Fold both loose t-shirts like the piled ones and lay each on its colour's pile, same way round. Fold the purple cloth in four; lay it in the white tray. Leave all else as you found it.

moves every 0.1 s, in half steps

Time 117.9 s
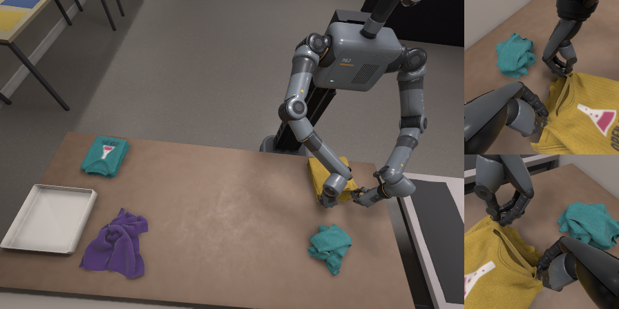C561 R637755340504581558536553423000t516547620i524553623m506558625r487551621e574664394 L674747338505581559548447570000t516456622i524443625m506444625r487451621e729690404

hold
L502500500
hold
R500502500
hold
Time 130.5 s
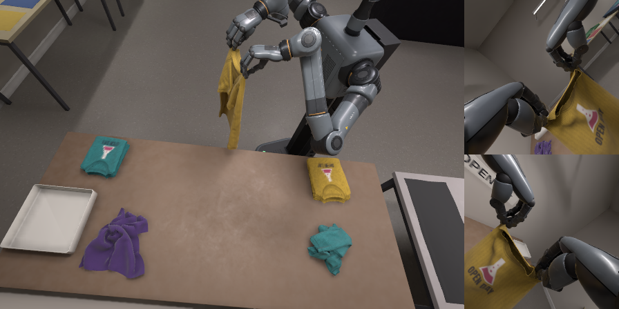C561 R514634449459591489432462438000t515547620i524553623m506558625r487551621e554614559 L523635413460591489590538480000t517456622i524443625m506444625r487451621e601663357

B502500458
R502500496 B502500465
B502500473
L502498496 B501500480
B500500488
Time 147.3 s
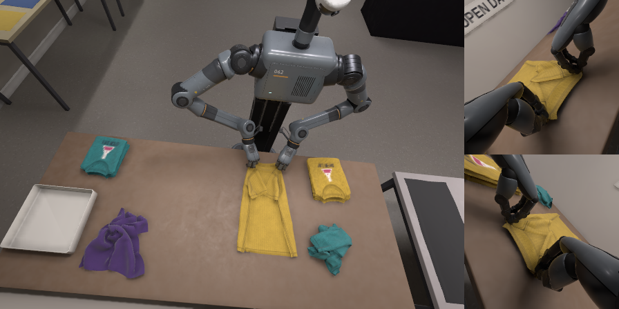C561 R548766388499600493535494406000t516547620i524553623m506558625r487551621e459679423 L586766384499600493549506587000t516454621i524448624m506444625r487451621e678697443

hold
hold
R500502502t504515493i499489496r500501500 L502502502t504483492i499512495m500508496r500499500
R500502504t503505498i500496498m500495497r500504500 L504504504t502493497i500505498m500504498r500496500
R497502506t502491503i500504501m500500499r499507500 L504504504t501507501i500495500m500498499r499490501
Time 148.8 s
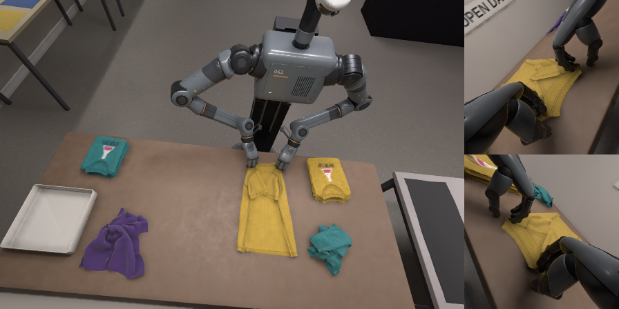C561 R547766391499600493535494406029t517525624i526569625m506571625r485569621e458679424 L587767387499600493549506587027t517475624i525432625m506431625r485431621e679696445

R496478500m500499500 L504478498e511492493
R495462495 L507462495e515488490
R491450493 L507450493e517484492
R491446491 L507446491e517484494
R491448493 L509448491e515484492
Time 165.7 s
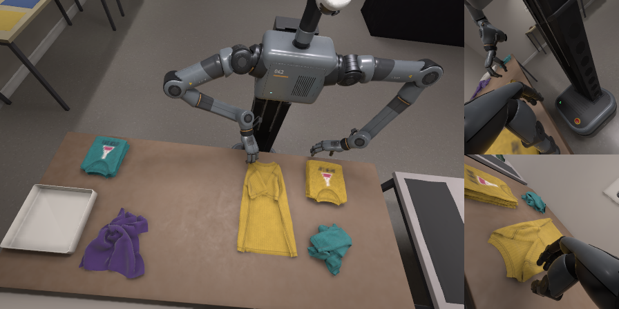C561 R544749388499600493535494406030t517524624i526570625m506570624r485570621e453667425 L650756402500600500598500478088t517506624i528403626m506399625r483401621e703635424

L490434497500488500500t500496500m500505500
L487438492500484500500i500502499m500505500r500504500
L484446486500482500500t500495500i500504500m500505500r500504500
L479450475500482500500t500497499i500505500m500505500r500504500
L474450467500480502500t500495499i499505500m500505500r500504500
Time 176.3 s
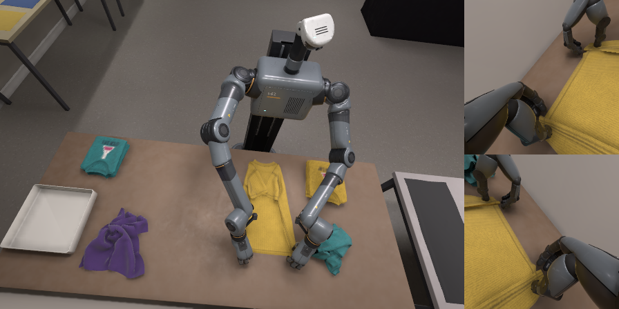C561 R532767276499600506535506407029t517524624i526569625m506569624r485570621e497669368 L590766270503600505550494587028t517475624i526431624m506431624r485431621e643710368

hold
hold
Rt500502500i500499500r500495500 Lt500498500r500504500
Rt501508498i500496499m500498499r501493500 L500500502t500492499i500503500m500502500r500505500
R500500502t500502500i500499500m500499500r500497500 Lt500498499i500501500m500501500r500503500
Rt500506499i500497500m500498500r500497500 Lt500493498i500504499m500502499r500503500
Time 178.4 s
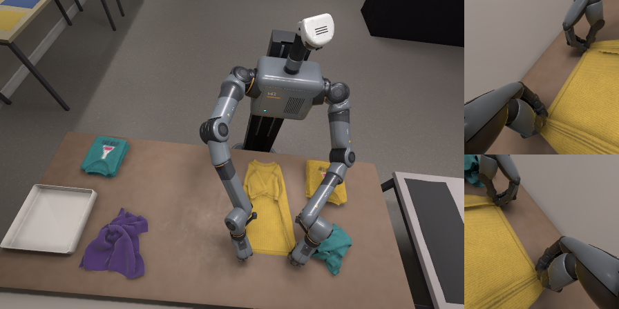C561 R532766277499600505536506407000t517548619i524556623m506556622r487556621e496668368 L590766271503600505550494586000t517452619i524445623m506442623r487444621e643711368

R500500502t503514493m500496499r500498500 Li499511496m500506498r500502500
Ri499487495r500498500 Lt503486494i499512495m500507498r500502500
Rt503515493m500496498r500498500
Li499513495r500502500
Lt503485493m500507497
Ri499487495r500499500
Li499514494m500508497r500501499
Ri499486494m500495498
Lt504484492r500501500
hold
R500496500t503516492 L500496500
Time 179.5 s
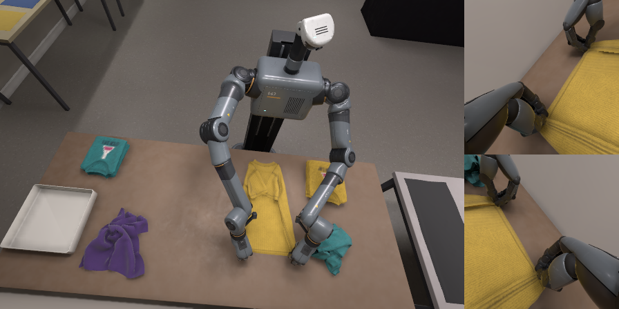C561 R532766277499600505536506407000t517548619i524555624m506554623r487552621e496668368 L590766271503600505550494586000t516452620i524446624m506443624r487448621e644711368

R502490498 L498488500
R504482496 L494482499
R508480497 L492478499
R510482497498498500500 L488482499500502500500
R512490499498496500500 L486490500498504502500
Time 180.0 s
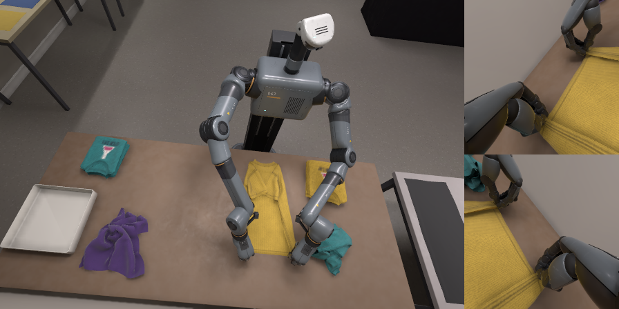C561 R533763277499600505536505407000t517548619i524555624m506554623r487552621e496666368 L589762271503600504550495586000t517452619i524445624m506443624r487449621e643709367

R516494500496492500500 L481498504498508502500
R522498499496490498500 L479498504496510502500
R526498499496490498500 L473498503496510504500
R530500500496492500500e515500496 L471498503498508504500
R530498500496492500500e515498496 L471498503498508502500
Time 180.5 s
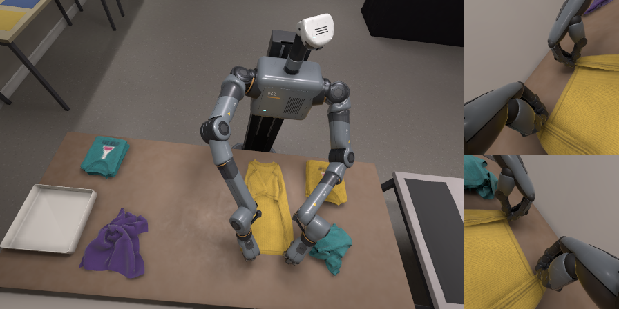C561 R540762276499600501543502410000t517548619i524555624m506554623r487552621e498667367 L582761271501600502557498582000t517452619i524445624m506443624r487449621e642710367

R524498499498494498500e508502499 L475498503498506502500
R514498498498496498500e506502499 L484498502498504502500
R506502501
hold
hold
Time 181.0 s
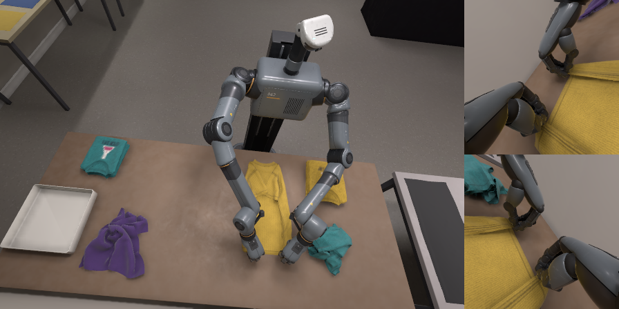C561 R543762276500600500546500411000t517548619i524555624m506554623r487552621e499667367 L578761272500600500560500580000t517452619i524445624m506443624r487449621e640710367

hold
L500500500
R500500500
R510500499 L502500500
R520500498 L504500500500502500500
R530500498 L506500499500504500500
R537500496 L508500499500504500500
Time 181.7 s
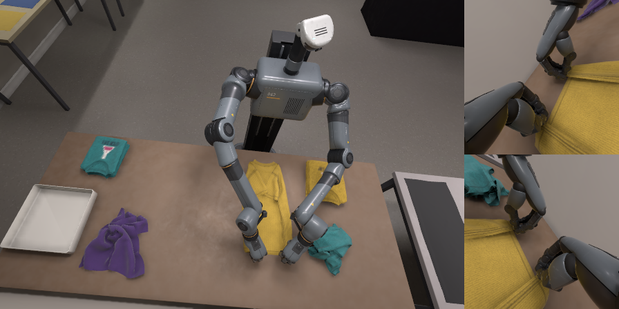C561 R547762275500600500546500411000t517548619i524555624m506554623r487552621e502667366 L579761272500600500561500579000t517452619i524445624m506443624r487449621e641710367

R537502496 L506498499500504500500
R529504495 L506500501500504500500
R522506499 L504500500500504500500
R514506498 L502500500500504500500
R510512499500504500500
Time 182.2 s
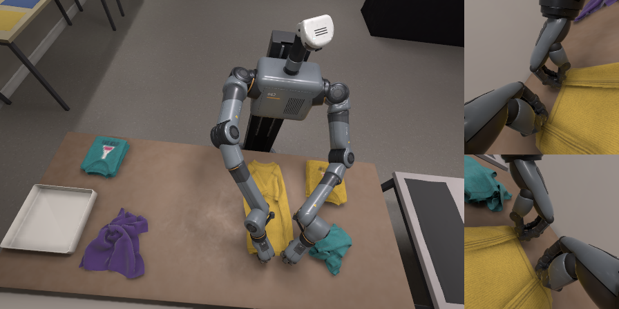C561 R555763274500600500546500411000t516549619i524555624m506553622r487552621e507670365 L580761271500600500564500577000t517452619i524445624m506443624r487449621e641710367

R506518499500506500500t504515493
R504512498500504500500t503508496i499490496m500499500r500501500
Rt501495501i500498499m500504501r500505500
R500500498t500485504i500505501m500508502r499507500
R500500498i500504501m500506502r499506500
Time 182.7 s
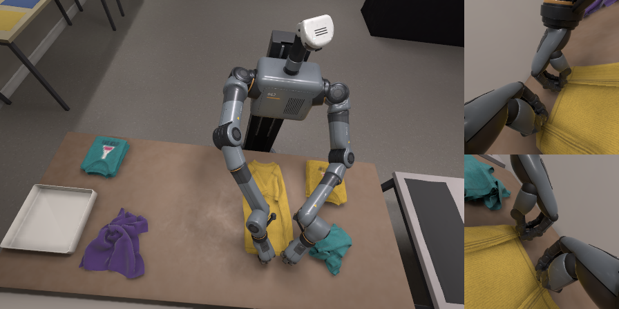C561 R555766274500600500544500410000t517543621i524556624m506556623r487556621e509672365 L580761271500600500564500577000t517452619i524445624m506443624r487449621e641710367

R500500498t500487503i501508501m500508502r499508500
R500500498t500495501i500503500m500503500r500504500
R500500498t500493500i501506500m500506500r499507500
hold
hold
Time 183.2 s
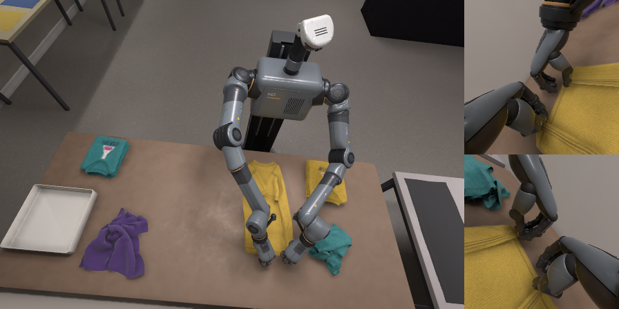C561 R556766273500600500544500410020t517529623i525565625m506565625r486566621e509672365 L580761271500600500564500577000t517452619i524445624m506443624r487449621e641710367

R500500500r500501500
hold
R500498500500502500500t500499500i500501500m500501500r500501500
R496488502e500480500
R489474505500504500500t500498500i500501500m500502500e490468501
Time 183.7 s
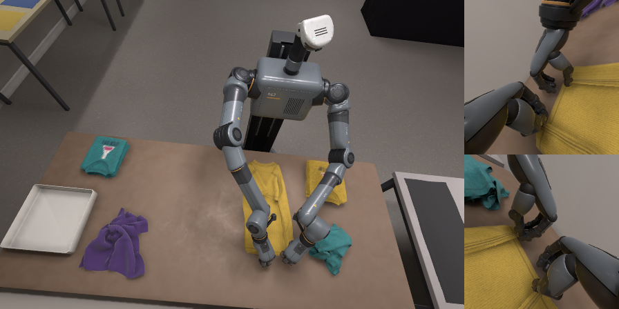C561 R556765273500600500543500410023t517527623i525567625m506567625r486568621e509671365 L580761271500600500564500577000t517452619i524445624m506443624r487449621e641710367

R481462508i500501500m500501500e477460503
R477460511500504500500m500501500e471458507 L498500502
R472468519500506500500e459470509 L490502503500498500500
R471476525i500501500r500501500e448478516 L482500502500496500500
R468482531500504500500e446482518 L470500500500496500500
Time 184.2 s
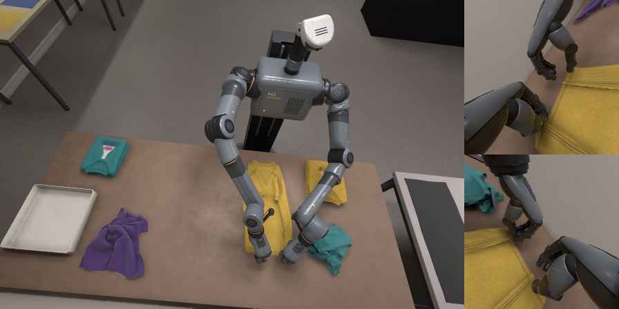C561 R549756277500600500539500408026t517525623i525568625m506568625r486568621e500662367 L578761272500600500563500578000t517452619i524445624m506443624r487449621e640710367

R468484534500504500500t500499500m500501500 L464502502500496500500
R467488540502504500500 L459502503500496500500
R471492543502504500500i500501500r500501500 L463502504500494498500
R477496542 L468504502
R477500540t500499500m500501500 L474506501498496500500
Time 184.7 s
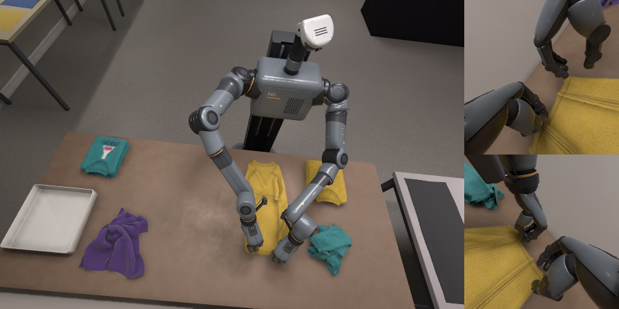C561 R542753287500600500535500406028t517525623i526569625m506569625r485569621e486659373 L569762272501600501560499580000t517452619i524445624m506443624r487449621e633710366

R481500540 L478510501498496502500
R483500540 L481512504500496500500
R488502533 L486512502
R493502523 L490506501500498500500
R497500512 L494504499
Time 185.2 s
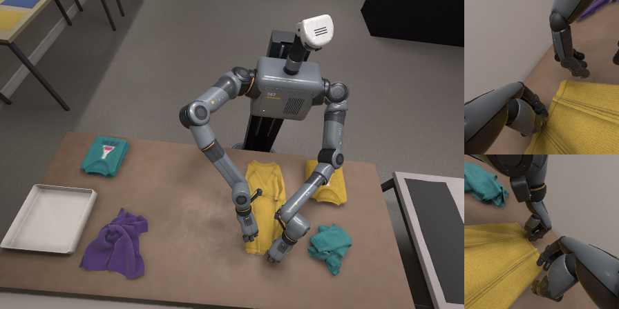C561 R537753297500600500536500407029t517524623i526570625m506570625r485570621e477659379 L564765273501600500558499582000t516452619i524445624m506443624r487449621e629710366

R500500504
hold
hold
R502498516 L496500502
R506498533e484496512 L490500503
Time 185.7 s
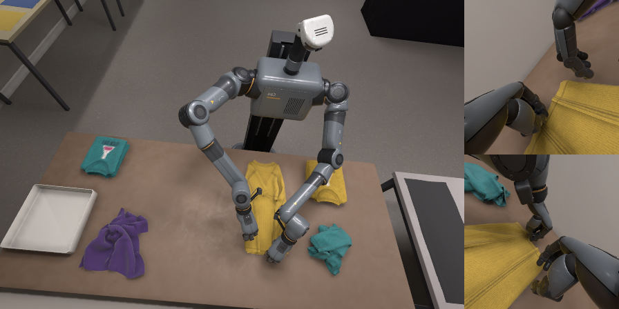C561 R537753298500600500536500407029t517524623i526570625m506570625r485570621e476659380 L564765273500600500557500582000t516452619i524445624m506443624r487449621e628710366

R510498550e478498518 L484498502
R513498562500498500500e473498523 L482498502
R517500564 L486500502t503490496i499510496m500506497r500499500
R517500558502498500500 L492500501t501504501i500502499m500501499r500495500
R516502554504498500500 L496500498t500513504i500496501m500498500r499493500
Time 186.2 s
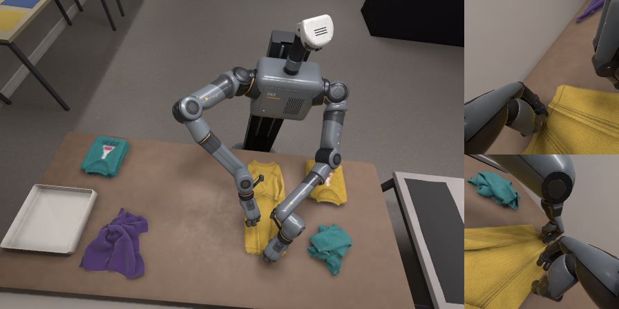C561 R541752312500600500536500407029t517524623i526570625m506570625r485570621e470659385 L560765273500600500557500582000t516452620i524445624m506443624r487448621e626710366

R516504550504498500500 Lt501513504r499493500
R516506548504498500500 L498500498t501513503i501493501m500494501r499493500
R515506546504498500500 L498500498t500505501i500497500m500497501r500497500
R515506544504500500500 L498502498t500507500i501494500m500494500r499494500
R515508540504500502500e502498498 L498500498t500502500i500499500m500499500r500499500
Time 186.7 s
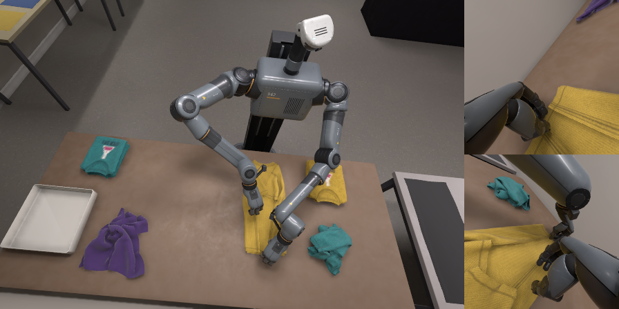C561 R545754326499600503538503407029t517524623i526570625m506570625r485570621e467660388 L559765272500600500557500582013t517468624i525438625m506438625r486438621e624709365

R514512538504498502500 L500496498t500506500i501494500m500494500r500495500
R512514536 L504490498500498500500t500502500i500498500m500498500r500499500
R510522535 L510472499500496500500t500505500i500495500m500495500r500495500
R510528533 L518456500500496500500t500501500i500499500m500499500r500498500
R509530527 L525458497500496500500t500503500i500497500m500497500r500497500
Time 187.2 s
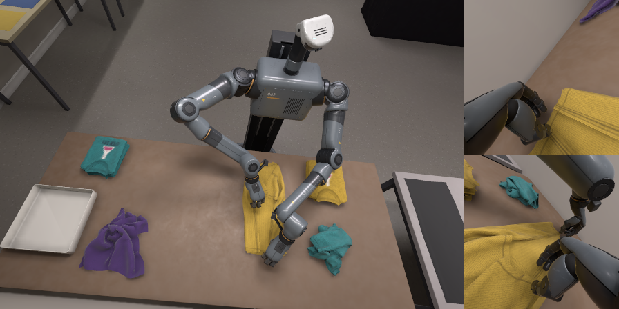C561 R548759336498600505538505408029t517524623i526570625m506570625r485570621e467664388 L561760272500600500556500583024t517474624i525433625m506432625r486432621e627709365

R506526517 L527470497500496500500
R501520508 L529484497500496500500
R500516504 L530496500500496500500e528498499
R500512500 L532500502e528500503
R502512500 L534500500500496500500e524504505
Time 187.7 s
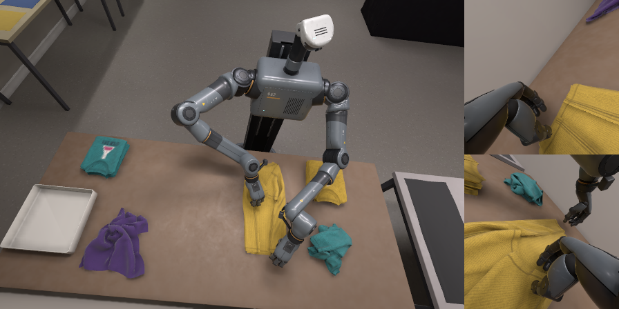C561 R549764338498600505538505408029t517524623i526570625m506570625r485570621e467668387 L569756272500600500553500585028t517475624i526431625m506431625r485431621e635709365

R500510500 L536500500500496500500
R498506500 L538500500500496500500
L530498502
L522500503502498500500
L512500501
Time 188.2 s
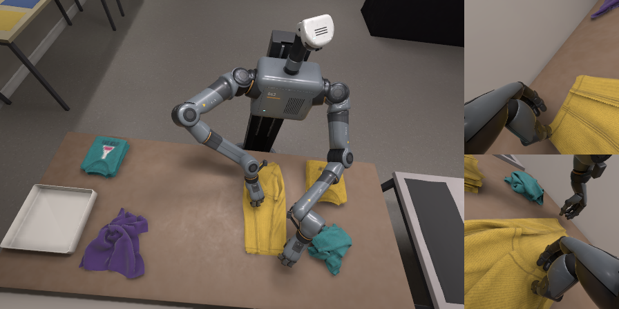C561 R549765338498600505538505408029t517524623i526570625m506570625r485570621e467669387 L577756272500600500550500586028t517475624i526431625m506431625r485431621e640710367

hold
hold
hold
Rt500502501i500498500m500497500r500498500
R500500502t500504499i500497499m500498499r501494500
Rt501512498i499493499m500496499r501494500
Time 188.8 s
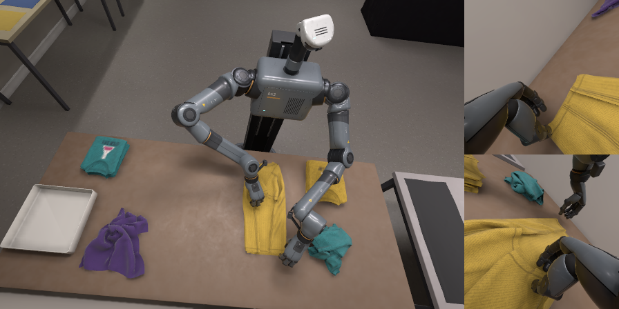C561 R549765339498600505538505408024t517527623i525567624m506568624r486566621e467669387 L578756272500600501550499587028t517475624i526431625m506431625r485431621e641710367

Rt502517496i499490498m500495499r500495500
Rt502515496i499491498m500495499r500497500
Rt501513496i499492498m500495499r500497500
R500500502t500506498m500496499r500496500
hold
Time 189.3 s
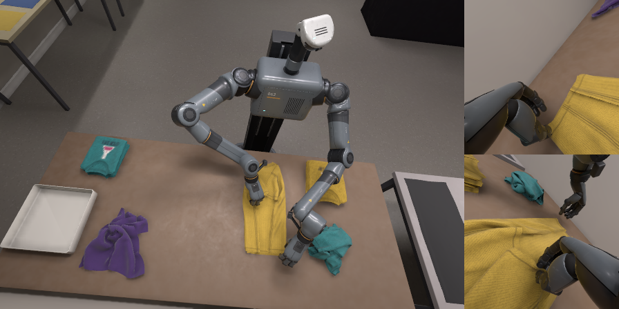C561 R549765339498600505538505408000t518543619i525558623m506561623r486561621e467669387 L578756272500600501550499587028t517475624i526431625m506431625r485431621e641710367

R500500502t500501500m500498500r500497500
Rr500498500
Rt500502499i500496499m500498500r500498500
R500500502t501506499i500494499m500498500r500498500
Rt501512496i499491497m500496499
Ri499491497m500496499r500498500
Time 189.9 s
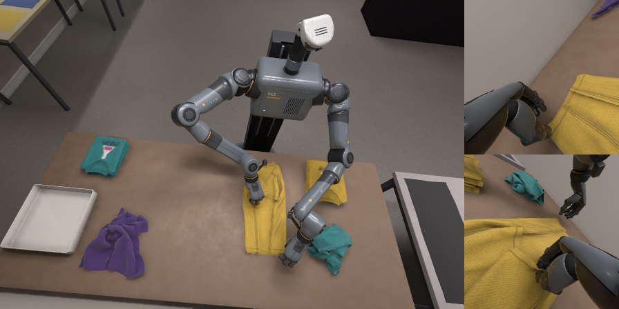C561 R549765339498600505538505408000t518543620i524557623m506558623r487557621e467669387 L578756272500600501550499587028t517475624i526431625m506431625r485431621e641710367

Rt502514494i499488496m500495499r500498500
R500500502t502514494r500498500
Rt502516493i499487495m500496498r500498500
Rt503518492i499486494m500495498
Rr500498500
Ri499485494
Rt503518492
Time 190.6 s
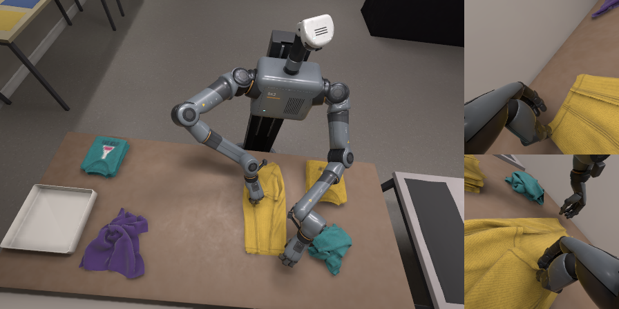C561 R549765339498600505538505408000t517544621i524557624m506555623r487552621e467669387 L578756272500600501550499587028t517475624i526431625m506431625r485431621e641710367

Rm500494498
hold
Rt503519491i499484494r500499500
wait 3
Rm500494498r500499500
R500496500m500494497
R502488500
R506482501i499484493m500494497
R512480501500498500500
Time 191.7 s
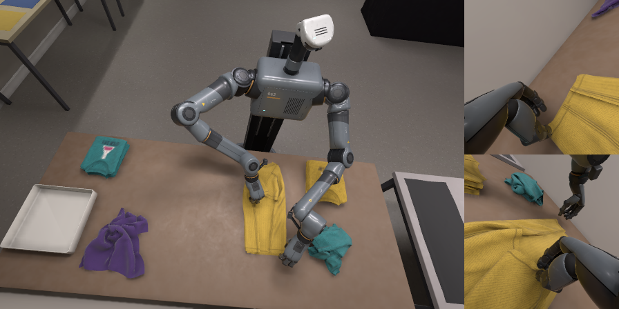C561 R549763339498600505538505408000t517544621i524556624m506554624r487551621e467668387 L578756272500600501550499587028t517475624i526431625m506431625r485431621e641710367

R518484502498494500500e509484491
R522492503498490500500e507494491
R526496501496486498500e505502493
R528498501496484498500
R528500503496486498500
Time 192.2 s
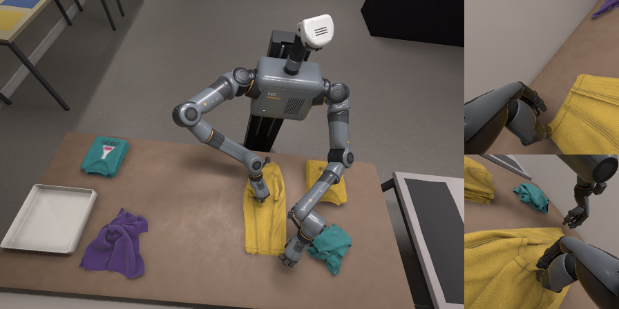C561 R555761340499600502547502412000t517544621i524556624m506554624r487551621e469667385 L578756272500600501550499587028t517475624i526431625m506431625r485431621e641710367

R524498503496488498500
R516500504
hold
hold
hold
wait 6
